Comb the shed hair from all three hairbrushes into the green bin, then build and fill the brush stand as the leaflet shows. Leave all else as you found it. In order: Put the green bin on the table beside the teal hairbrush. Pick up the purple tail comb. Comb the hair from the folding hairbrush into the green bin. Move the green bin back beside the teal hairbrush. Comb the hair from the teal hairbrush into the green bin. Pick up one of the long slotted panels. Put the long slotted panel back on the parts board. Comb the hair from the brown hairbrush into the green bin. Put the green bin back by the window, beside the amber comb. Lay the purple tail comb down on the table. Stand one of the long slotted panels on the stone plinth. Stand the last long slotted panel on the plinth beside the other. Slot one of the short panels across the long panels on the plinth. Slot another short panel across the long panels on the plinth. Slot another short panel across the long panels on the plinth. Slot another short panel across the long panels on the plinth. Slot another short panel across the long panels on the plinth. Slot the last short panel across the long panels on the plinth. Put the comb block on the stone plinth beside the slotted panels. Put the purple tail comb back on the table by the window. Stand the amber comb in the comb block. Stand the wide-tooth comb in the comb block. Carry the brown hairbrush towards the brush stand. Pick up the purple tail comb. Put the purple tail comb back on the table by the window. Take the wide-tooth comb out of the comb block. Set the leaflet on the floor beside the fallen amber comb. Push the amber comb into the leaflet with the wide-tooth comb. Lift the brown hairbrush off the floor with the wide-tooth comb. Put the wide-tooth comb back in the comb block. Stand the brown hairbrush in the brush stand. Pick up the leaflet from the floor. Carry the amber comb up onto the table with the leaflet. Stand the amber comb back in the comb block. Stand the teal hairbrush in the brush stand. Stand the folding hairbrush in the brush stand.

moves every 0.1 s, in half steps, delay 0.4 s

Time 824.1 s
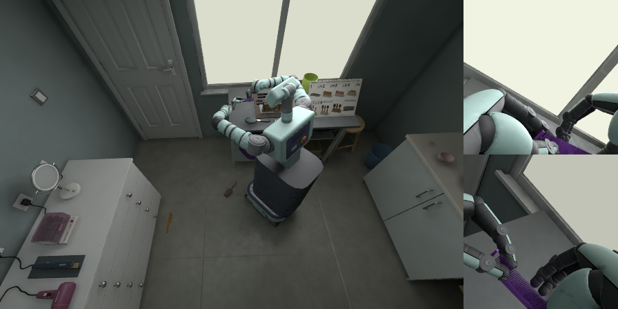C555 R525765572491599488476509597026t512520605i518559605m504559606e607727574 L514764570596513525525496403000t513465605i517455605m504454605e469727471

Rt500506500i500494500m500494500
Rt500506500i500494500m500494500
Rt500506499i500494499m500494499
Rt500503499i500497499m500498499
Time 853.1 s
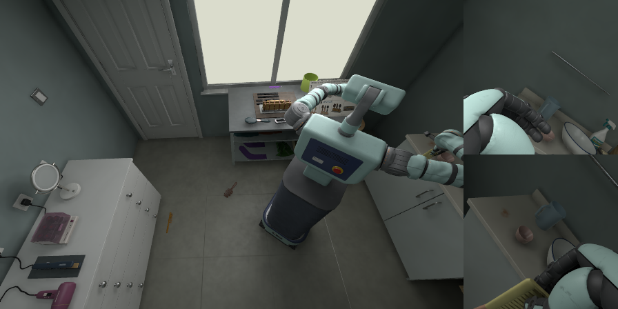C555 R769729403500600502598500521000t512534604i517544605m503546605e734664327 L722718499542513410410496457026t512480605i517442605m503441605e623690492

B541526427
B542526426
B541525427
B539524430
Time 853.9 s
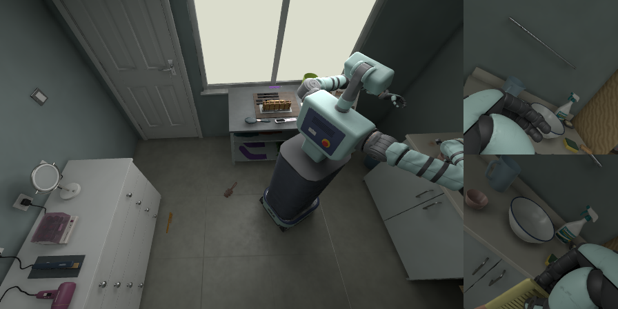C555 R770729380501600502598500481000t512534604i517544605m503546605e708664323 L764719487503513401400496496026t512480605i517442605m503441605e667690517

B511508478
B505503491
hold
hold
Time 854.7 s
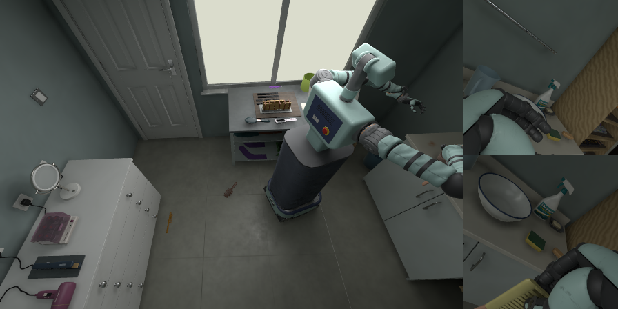C555 R767729369501600502593500463000t512534604i517545605m503546605e693663325 L781719475485513402401496515026t512480605i517442605m503441605e695689523

hold
hold
L496490513503496497500t500502500i500498500m500498500
L499486529504490493500
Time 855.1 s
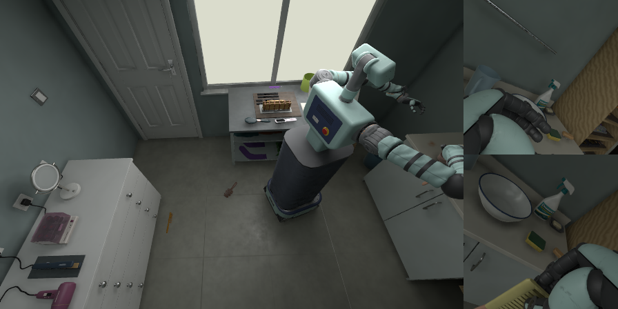C555 R767729369501600502593500463000t512534604i517545605m503546605e694664325 L781719475485513402401496515026t512480605i517442605m503441605e695690523

L501478551508482488500i500498500
L503472570512474483500
L506468581512470481500
L507466584513468479500
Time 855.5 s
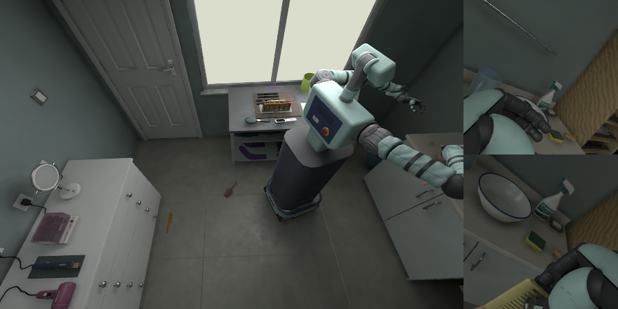C555 R767729369501600502593500463000t512534604i517545605m503546605e694663325 L781718477488515402401497512028t512481605i517441605m503440605e695689525

L507466584513468477500
L508466582513470479500
L508466582515470479500
L507468584515468479500
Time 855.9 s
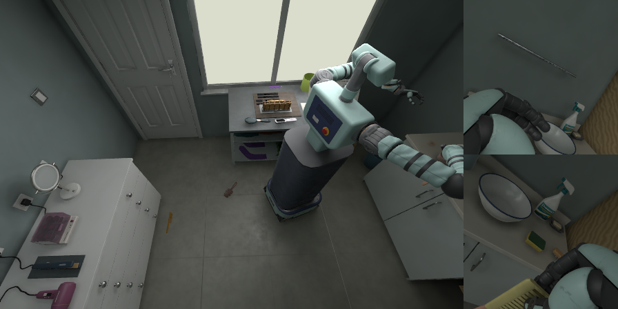C555 R767729369501600502593500464000t512534604i517545605m503546605e694663325 L784713492510523403401510492030t512482605i517440605m503439605e690681539

L507468584513468479500
L508468582513468479500
L506470581513468479500
R497496501 L502474580512468483500
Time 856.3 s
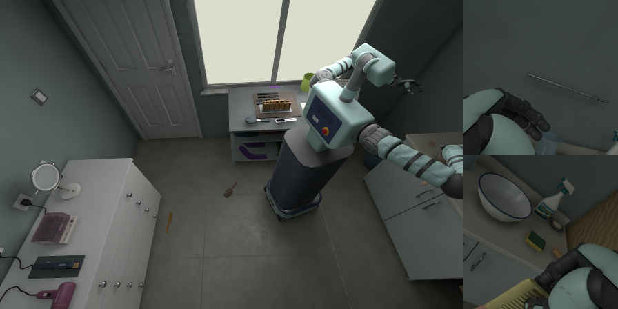C555 R767729369501600502593500463000t512534604i517545605m503546605e694663325 L787706511536530412408527471030t512482605i517440605m503439605e683678550

L489484576508470494500
L472496569506474508500
L458506560503478518500
L449510557499482523500
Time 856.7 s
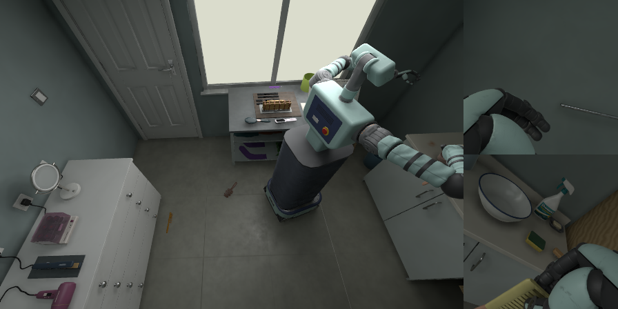C555 R767729369501600502593500463000t512534604i517545605m503546605e694663325 L790700529561530427423544454030t512482605i517440605m503439605e676683558

L444510564496478526500
L442510564495478530500
L440512565494478532500e453470538
L441514563496478534500
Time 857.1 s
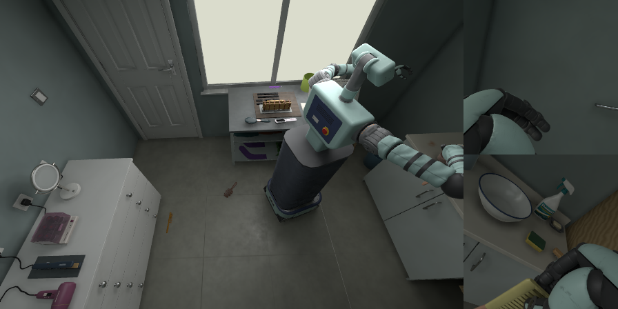C555 R767729369501600502593500463000t512534604i517545605m503546605e694663325 L784701544570539440428539442030t512482605i517440605m503439605e666700562

L440516565496478534500
L440516565496478534500
L441514563496478534500
L442514564496478534500
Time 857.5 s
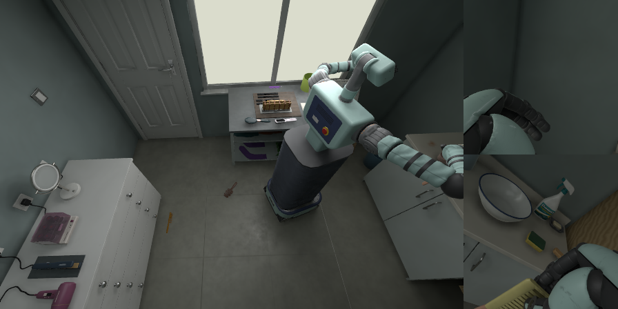C555 R767729369501600502593500464000t512534604i517545605m503546605e694664325 L772705559569553450432521429030t512482605i517440605m503439605e654702568

L442516566496478534500
L442518566498478535500
L441516563498478535500
L439516561495478536500
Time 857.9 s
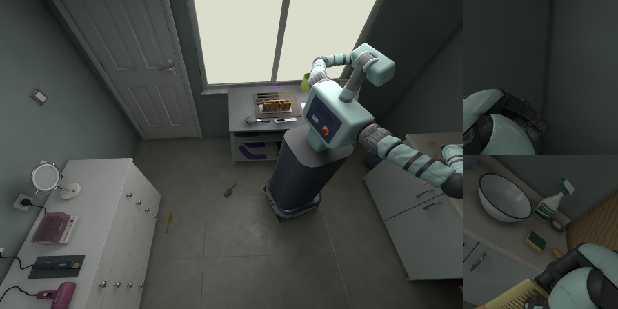C555 R767729369501600502593500463000t512534604i517545605m503546605e694664325 L759710574561568459443502418030t512482605i517440605m503439605e645693575

L435518553493480536500
L428520543491484535500
L419522531489486534500
L412524521487488536500
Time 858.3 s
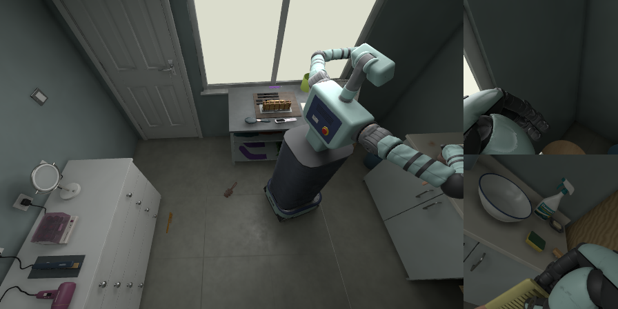C555 R767729369501600502593500463000t512534604i517545605m503546605e694664325 L746715588548581466459486410030t512482605i517440605m503439605e641684577

L409526516485490535500
L410526514485490535500
L412526514485490535500
L416526514485490533500
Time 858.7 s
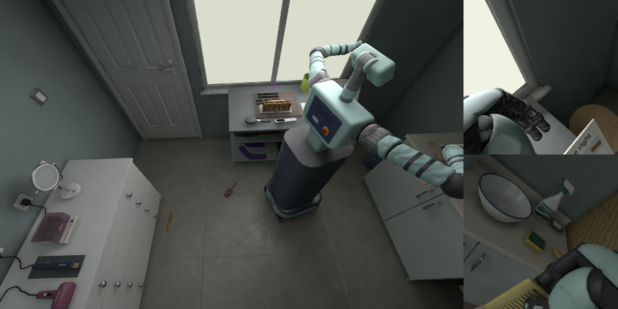C555 R767729369501600502593500463000t512534604i517545605m503546605e694664325 L729721597530588464476471407030t512482605i517440605m503439605e636679578

L430520510490492526500
L452514506492496518500
L472506504495498511500
L489500501
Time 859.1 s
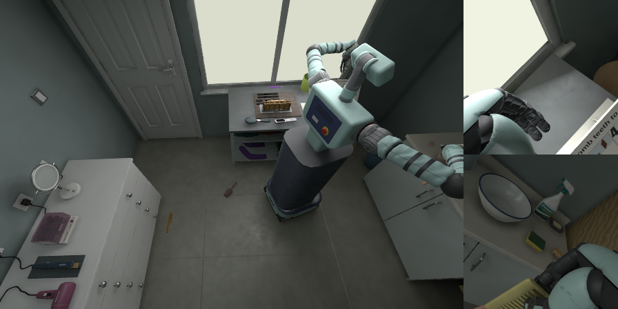C555 R767729369501600502593500463000t512534604i517545605m503546605e694664325 L709727600510589455493456411030t512482605i517440605m503439605e630675579

L496498499501500503500
L499498497
hold
L499502496
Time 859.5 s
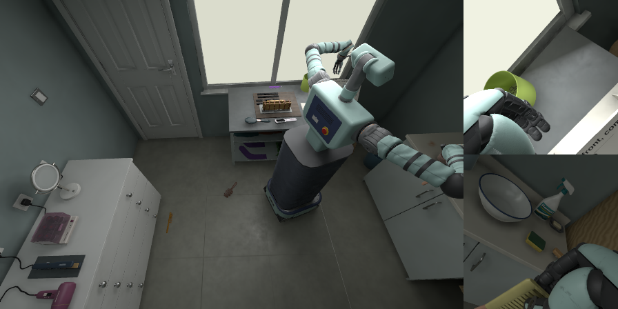C555 R767729369501600502593500463000t512534604i517545605m503546605e694664325 L699730601502587451502451413030t512482605i517440605m503439605e628673579

L500508494
L500518487
L500530481
L500534479
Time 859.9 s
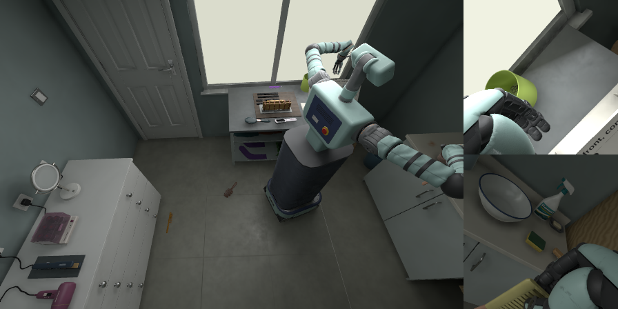C555 R767729369501600502593500463000t512534604i517545605m503546605e694664325 L699730601501587451502451413030t512482605i517440605m503439605e628673579

L500532479
Ri500493498m501497499 L500528481
L498524485
L498520487e500518500
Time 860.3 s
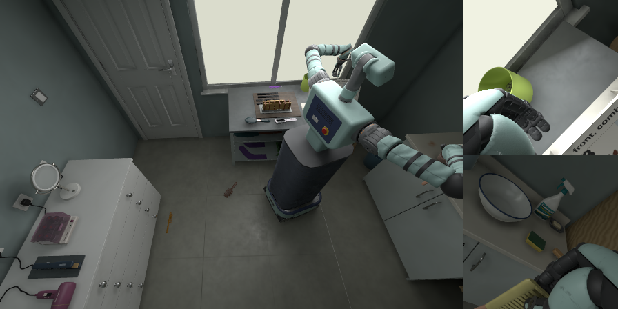C555 R767729369501600502593500463000t512534604i517545605m503546605e694664325 L700736598501587451502451413030t512482605i517440605m503439605e628675579

L498518487
L497514489
L498508493
L499504496
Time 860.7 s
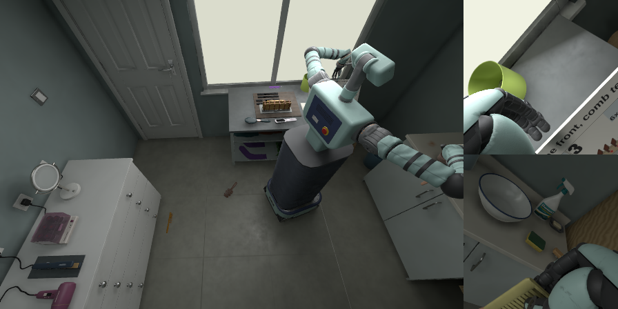C555 R767729369501600502593500463000t512534604i518545606m504546605e694664325 L700742595501587451502451413030t512482605i517440605m503439605e628678579

L499500497
hold
Rt502509497m500496498
Lt500497500m500501500
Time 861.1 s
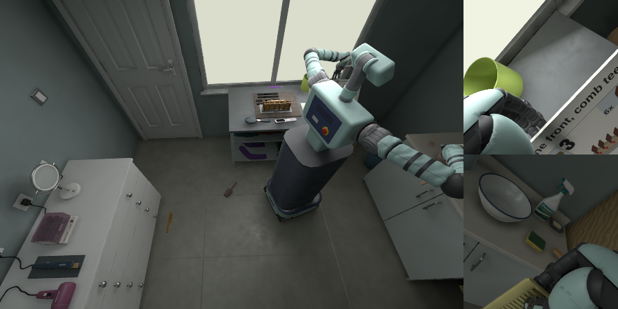C555 R767729369501600502593500463000t512534604i518544606m504546605e694664325 L700746593501587451502451413030t512482605i517440605m503439605e628680579

Lt500493500i500505500m500505500
hold
Lt500494500i500505500m500505500
Lt500494500i500505500m500505500
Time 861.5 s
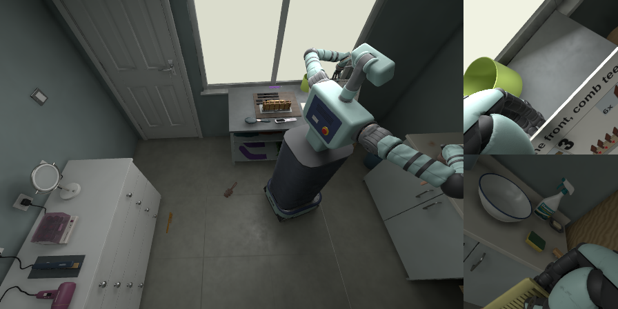C555 R767729369501600502593500463000t512534604i518544606m504546605e694664325 L700746592501587451502451413030t512482605i517440605m503439605e628680579

Lt500494500i500505500m500505500
Lt500494500i500505500m500506500
Lt500494500i500505500m500506500
Lt500494500i500505500m500506500
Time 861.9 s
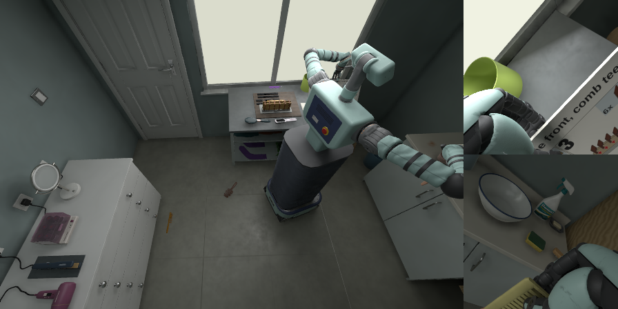C555 R767729369501600502593500463000t513533604i518544606m504546605e694664325 L700746593501587451502451413017t512475605i517445605m503445605e628680579

Lt500494500i500505500m500506500
Lt500498499i500506500m500506500
Lt500496499i500504500m500502499
Lt501490497i500504498m501503498
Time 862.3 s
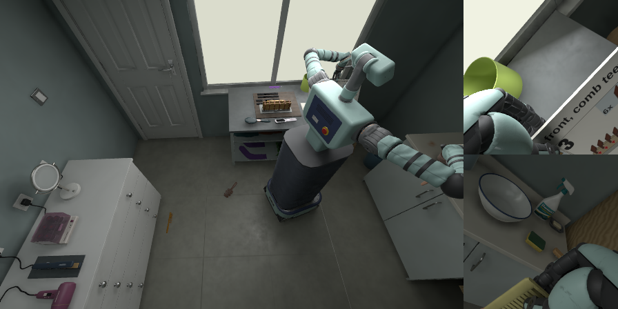C555 R767729369501600502593500463000t513533604i518544606m504546605e694664325 L700746593501587451502451413004t513468605i517451605m503452606e628680579

Lt502484495i500505497m501504497
Lt502481493i499507496m501505497
Lt502483493
Lm500506497
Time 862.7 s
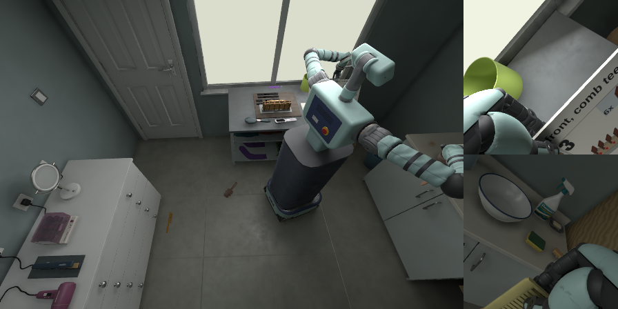C555 R767729369501600502593500463000t513533604i518544606m504546605e694664325 L700746593501587451502451413000t512467606i518455606m503455606e628680579

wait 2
L497496501
hold
L497494501
L497492501
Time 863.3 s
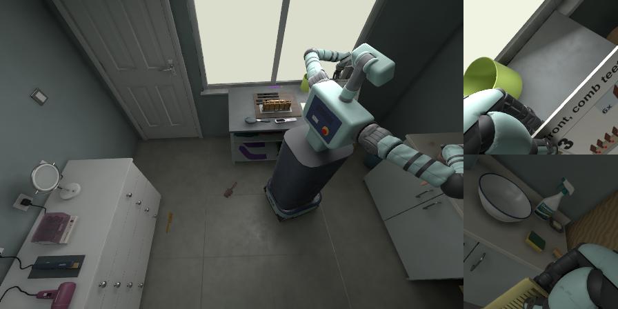C555 R767729369501600502593500463000t513533604i518544606m504546605e694664325 L700746592501587451502451413000t512465605i517454605m503454606e628680579

L497492503
L497492503
hold
L498494499
L498494499
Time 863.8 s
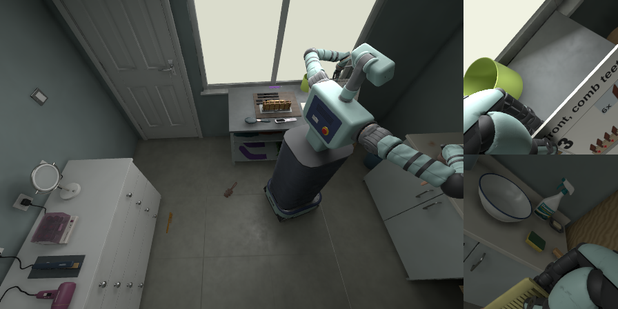C555 R767729369501600502593500463000t513533604i518544606m504546605e694664325 L700745593501587451502451413000t513465605i517454605m503454606e627680579

Lt501485494i500509496
hold
L498494499
hold
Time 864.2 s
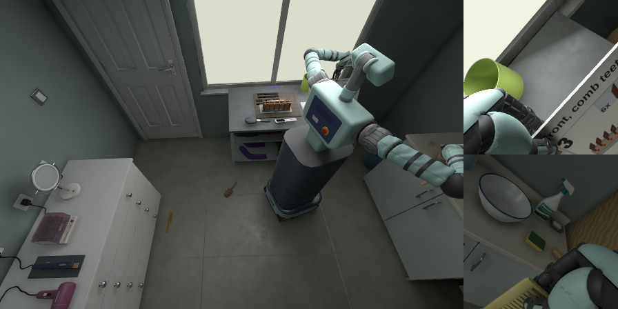C555 R767729369501600502593500463000t513533604i518544606m504546605e694664325 L700745593501587451502451413000t513465605i517454605m503454606e627680579

L498494493
L498492487504500501500
L498488479508500500500
L500484473511500499500
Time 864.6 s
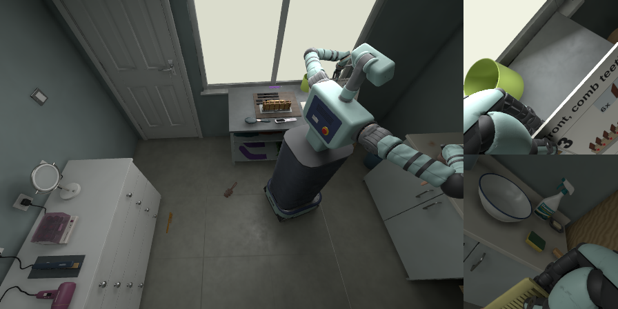C555 R767729369501600502593500463000t513533604i518544606m504546605e694664325 L700745593501587451502451413000t512465605i517454605m503454606e627680579

L499482468513500500500
L500482466515500500500
L501482465514500502500
L501484465512500502500
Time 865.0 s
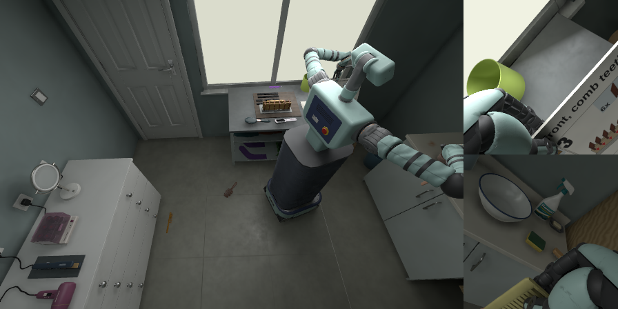C555 R767729369501600502593500463000t513533604i518544606m504546605e694664325 L700743591501589454502454411000t512465605i517454605m503454606e627679579

L501484465513500500500
L499484464513500500500
L498482466513500500500
L499480470512500502500
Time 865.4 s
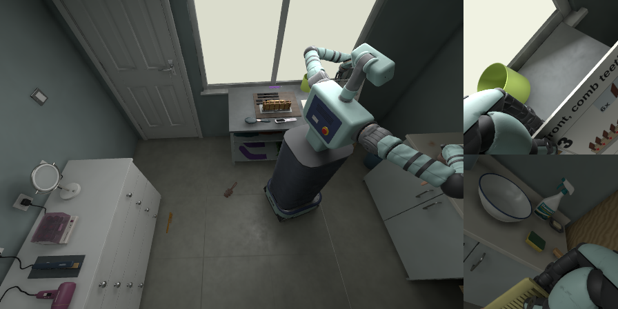C555 R767729369501600502593500463000t513533604i518544606m504546605e694664325 L701741584500593464502464407000t512465605i517454605m503454606e627677579

L499478477508500500500
L500476481506500500500
L498476487504500501500
L497476489504500501500
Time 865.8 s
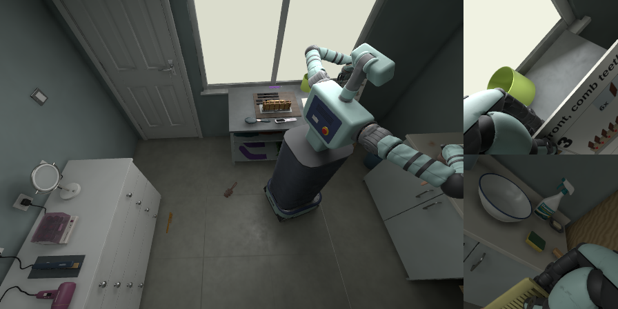C555 R767729369501600502593500463000t513533604i518544606m504546605e694664325 L701738577500596474502474404000t512465605i517454605m503454606e628675579

L498480493i500509497m501507497
L499486496
L499490497
hold
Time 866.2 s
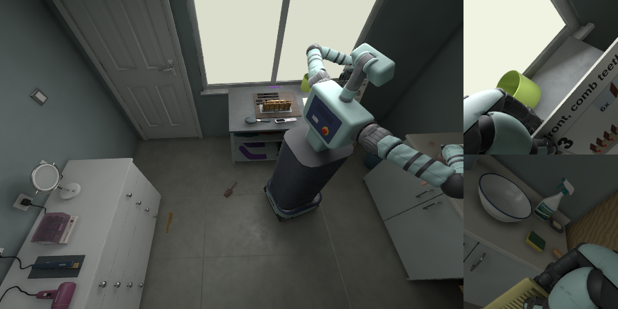C555 R767729369501600502593500463000t513533604i518544606m504546605e694664325 L701734573500598479503479402000t512465605i517454605m503454606e630673579

hold
E498500
E484498
E459493
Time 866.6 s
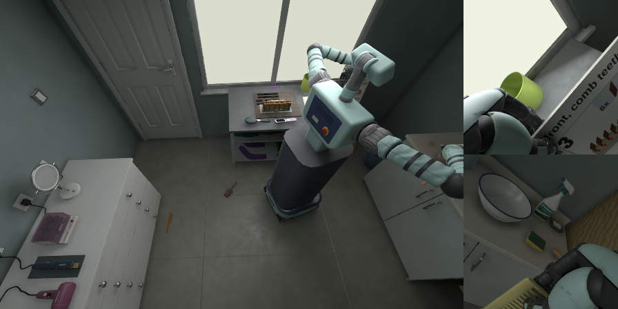C555 R767729369501600502593500463000t513533604i518544606m504546605e694664325 L701731572500598480503480402000t513465605i518454605m504454606e631672579

E427487
E396482
E371477
E356474
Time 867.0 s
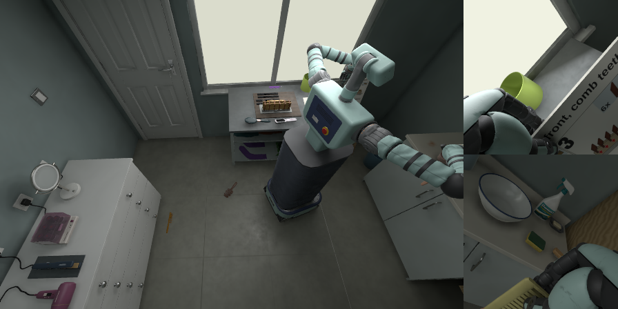C555 R767729369501600502593500463000t513533604i518544606m504546605e694664325 L701731572500598480503480402000t513465605i518454605m504454606e631672579

E351473
Lt502486495m500507496 E357475
E373478
E399482
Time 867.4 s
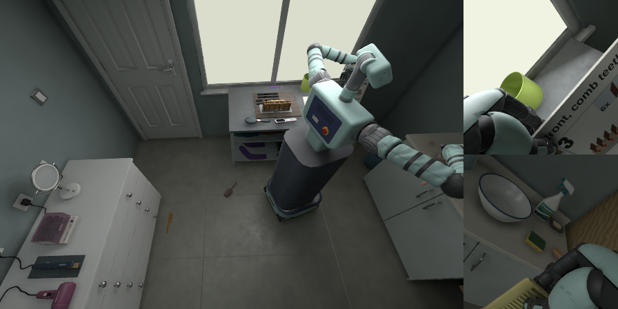C555 R767729369501600502593500463000t513533604i518544606m504546605e694664325 L701731572500598480503480402000t513465605i518454605m504454606e631672579

E433488
hold
hold
hold
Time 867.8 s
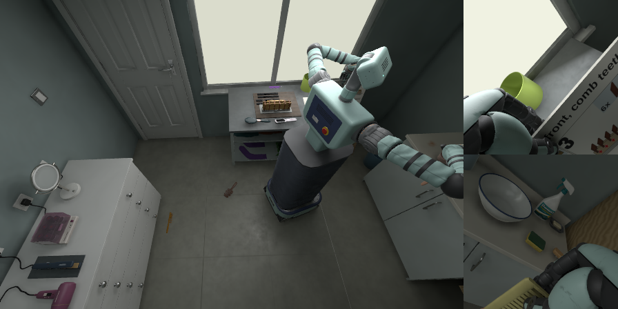C555 R767729369501600502593500463000t513533604i518544606m504546605e694664325 L701731572500598480503480402000t513465605i518454605m504455606e631672579

hold
hold
hold
hold
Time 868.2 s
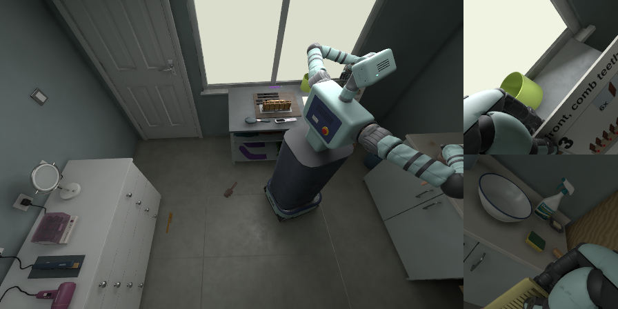C555 R767729369501600502593500463000t513533604i518544606m504546605e694664325 L701731572500598480503480402000t513465605i518454605m503455605e631672579

E505500
E522501
E549503
E579505
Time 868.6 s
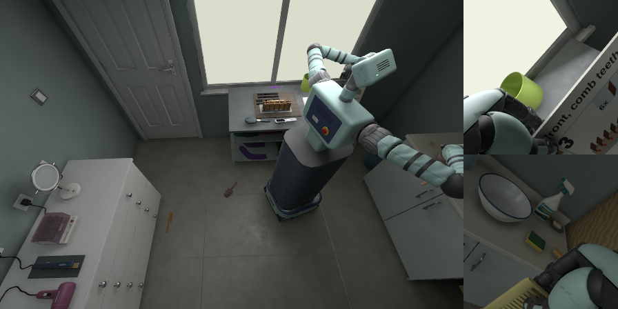C555 R767729369501600502593500463000t513533604i518544606m504546605e694664325 L701731572500598480503480402000t513465605i518454605m503455605e631672579

Rm500497499 E607507
E631508
E649509
E661510
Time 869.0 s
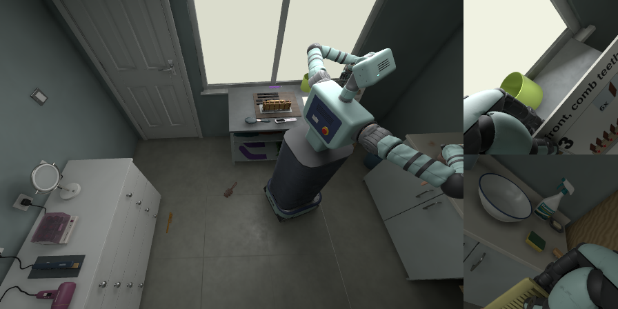C555 R767729369501600502593500463000t513533604i518544606m504546605e694664325 L701731572500598480503480402000t513465605i518454605m503455605e631672579

E665510
E661510
E650509
E632508
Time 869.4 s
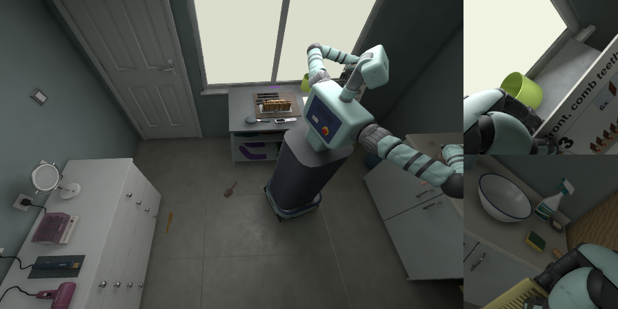C555 R767729369501600502593500463000t513533604i518544606m504546605e694664325 L701731572500598480503480402000t513465605i518454605m503455605e631672579

E608506
Lt500485494i499509496 E579504
E547503
hold
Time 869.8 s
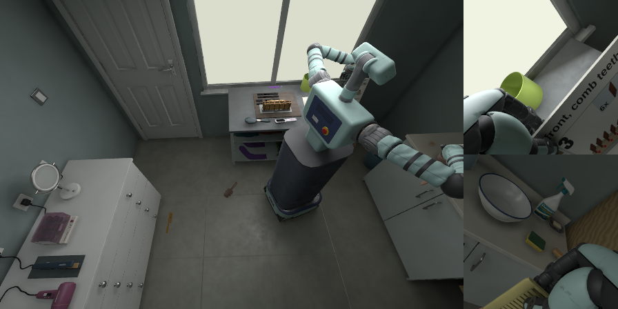C555 R767729369501600502593500463000t513533604i518544606m504546605e694664325 L701731572500598480503480402000t513465605i518454605m503455605e631672579

hold
hold
hold
hold
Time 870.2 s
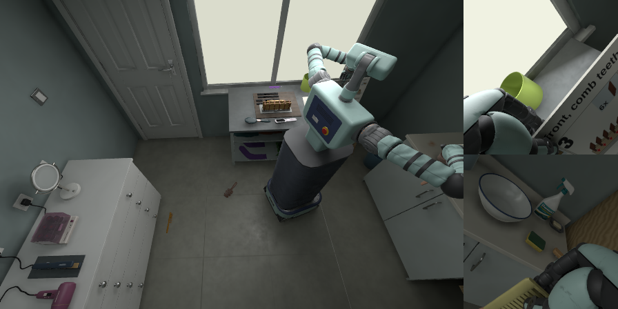C555 R767729369501600502593500463000t513533604i518544606m504546605e694664325 L701731572500598480503480402000t513465605i518454605m503455605e631672579

hold
hold
B498495500
B494485500
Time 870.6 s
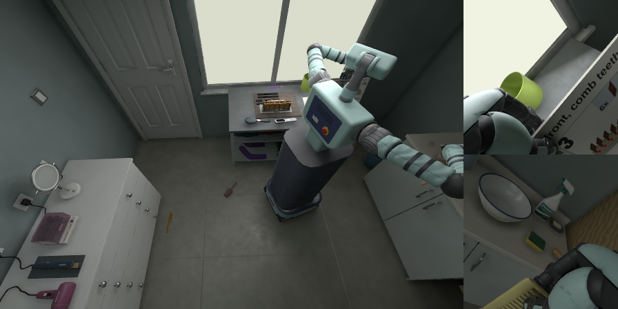C555 R767729369501600502593500463000t513533604i518544606m504546605e694664325 L701731572500598480503480402000t513465605i518454605m503455605e631672579

B489473500
B485462500
B482453500
B479447500
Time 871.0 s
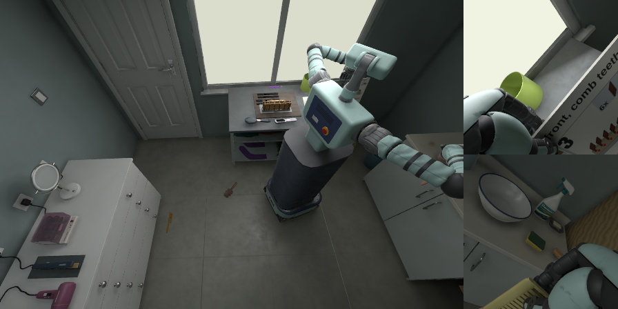C555 R767728369501600502593500463000t513533604i518544606m504546605e694664324 L701732572500598480503480402000t513465605i518454605m503455605e631672578

B477443500
B477441500
B477442500
B478446500
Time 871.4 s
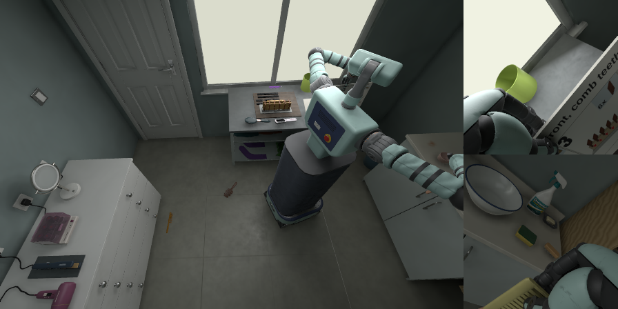C555 R766728352501600501593500463000t513533604i518544606m504546605e693663308 L700731555500598480503480402000t513465605i518454605m503455605e630672561

B481452501
B484459501
B487469500
B492480500
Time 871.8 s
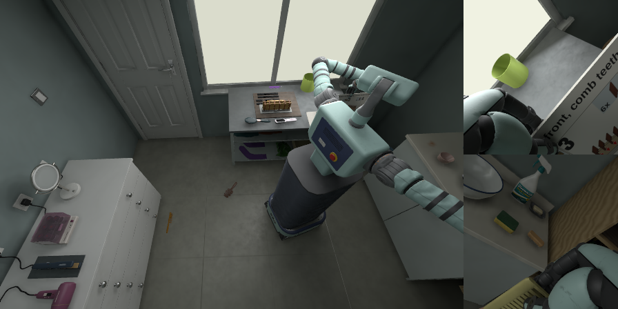C555 R765729324501600502593500463000t513533604i518544606m504546605e692664280 L699731527500598480503480402000t513465605i518454605m503455605e629672534

B497491500
B496494500
B491487500
B486477500
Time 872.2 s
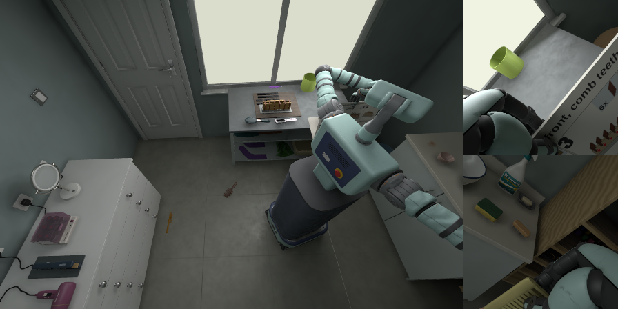C555 R765729304501600502593500464000t513533604i518544606m504546605e692664261 L698731507500598481503481402000t513465605i518454605m503455605e628672514

B480469499
B474461499
B470453500
B468449500
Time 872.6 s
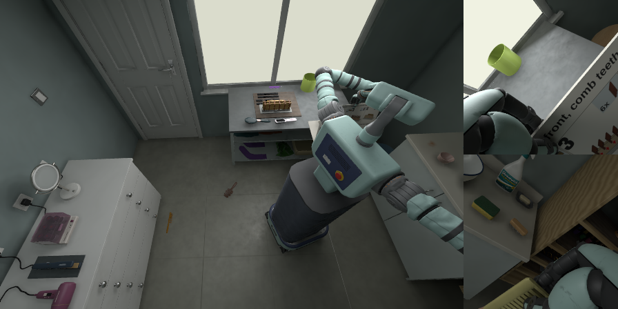C555 R764728302501600501593500464000t513533604i518544606m504546605e691664255 L698733505499598479503479402000t513465605i518454605m503455605e627672509

B466447499
B465445499
B465446500
B467449500
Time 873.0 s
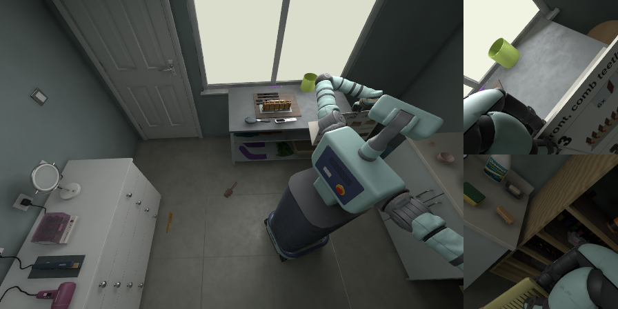C555 R759729280501600502593500463000t513533604i518544606m504546605e685663236 L693731483500598480503480402000t513465605i518454605m503455605e622672490

B470453500
B474459500
B479467499
B484475499
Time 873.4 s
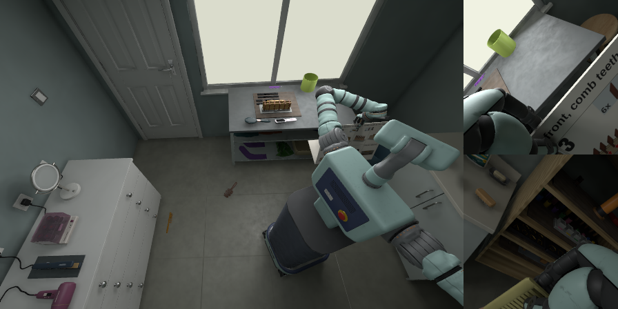C555 R753729253501600502593500463000t513533604i518544606m504546605e679664209 L687731456500598480503480402000t513465605i518454605m503455605e616672462

B490485500
hold
hold
Rt502509497i499492496
